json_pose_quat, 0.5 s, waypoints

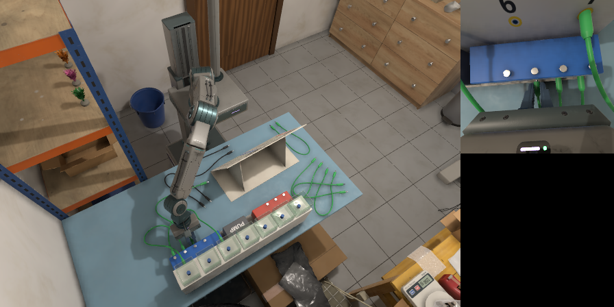R 663 -389 43, 42 0 -91, -1 -100 -1, 11. Base. Camera 1021 -443 1266, -45 29 -84, 52 85 2
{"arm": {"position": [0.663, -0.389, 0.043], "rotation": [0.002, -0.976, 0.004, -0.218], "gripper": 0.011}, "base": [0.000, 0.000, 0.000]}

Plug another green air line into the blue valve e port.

{"arm": {"position": [0.666, -0.388, 0.043], "rotation": [0.001, -0.974, 0.004, -0.225], "gripper": 0.000}, "base": [0.000, 0.000, 0.001]}
